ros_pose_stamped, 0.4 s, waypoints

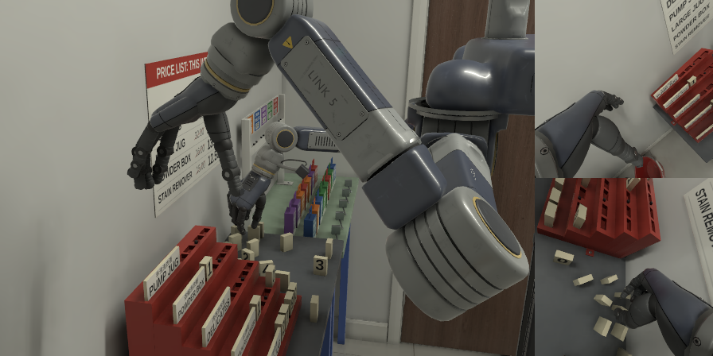R 555 -133 111, 14 -25 -96, 40 90 -17, 10, tips 15 29 125, 15 65 126, 6 44 74, -10 40 66, -21 39 60. L 373 417 412, 0 0 -100, -100 0 0, 96, tips 15 12 123, 21 -106 124, 4 -106 125, -13 -107 122, -28 -104 102. Base. Camera 44 961 610, 37 -88 -30, -92 -39 0
right_pose: {position: {x: 0.5550, y: -0.1333, z: 0.1110}, orientation: {x: 0.193, y: 0.971, z: -0.108, w: 0.096}}
right_gripper: {position: 0.0103}
right_thumb: {thumb_x: 0.0149, thumb_y: 0.0292, thumb_z: 0.1246}
right_index: {index_x: 0.0149, index_y: 0.0651, index_z: 0.1258}
right_middle: {middle_x: 0.0065, middle_y: 0.0437, middle_z: 0.0741}
right_ring: {ring_x: -0.0097, ring_y: 0.0399, ring_z: 0.0659}
right_little: {little_x: -0.0214, little_y: 0.0392, little_z: 0.0597}
left_pose: {position: {x: 0.3732, y: 0.4175, z: 0.4115}, orientation: {x: 0.707, y: -0.707, z: 0.000, w: 0.002}}
left_gripper: {position: 0.0960}
left_thumb: {thumb_x: 0.0151, thumb_y: 0.0120, thumb_z: 0.1231}
left_index: {index_x: 0.0211, index_y: -0.1057, index_z: 0.1242}
left_middle: {middle_x: 0.0040, middle_y: -0.1062, middle_z: 0.1253}
left_ring: {ring_x: -0.0125, ring_y: -0.1069, ring_z: 0.1215}
left_little: {little_x: -0.0281, little_y: -0.1044, little_z: 0.1022}
base: {forward: 0.0000, left: 0.0000, turn_left: 0.000}

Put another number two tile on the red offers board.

right_pose: {position: {x: 0.5570, y: -0.1328, z: 0.0561}, orientation: {x: 0.193, y: 0.970, z: -0.109, w: 0.097}}
right_gripper: {position: 0.0106}
right_thumb: {thumb_x: 0.0150, thumb_y: 0.0293, thumb_z: 0.1246}
right_index: {index_x: 0.0146, index_y: 0.0648, index_z: 0.1257}
right_middle: {middle_x: 0.0064, middle_y: 0.0439, middle_z: 0.0742}
right_ring: {ring_x: -0.0097, ring_y: 0.0399, ring_z: 0.0654}
right_little: {little_x: -0.0208, little_y: 0.0397, little_z: 0.0591}
left_pose: {position: {x: 0.3735, y: 0.4178, z: 0.4113}, orientation: {x: 0.707, y: -0.707, z: 0.000, w: 0.002}}
base: {forward: 0.0000, left: -0.0002, turn_left: 0.000}
